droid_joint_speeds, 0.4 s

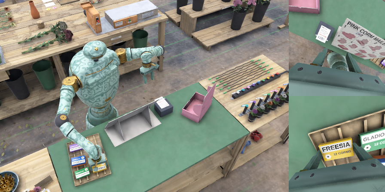R joints 98 49 -115 66 -102 78 -161, 562 -419 30, -1 0 -100, -44 -90 1, 95. L joints 106 53 -61 122 151 -136 121, 424 215 342, 24 -9 -97, -3 -100 8, 60. Torso joints 292. Base. Camera 1375 -763 1632, -49 48 -73, 70 71 -1

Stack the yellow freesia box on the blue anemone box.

[0.12, 0.04, -0.02, 0.08, -0.03, 0.10, -0.01, 0.17, 0.00, 0.00, 0.00, 0.00, 0.00, 0.00, 0.00, 0.45, 0.000, 0.000, 0.000, 0.000]
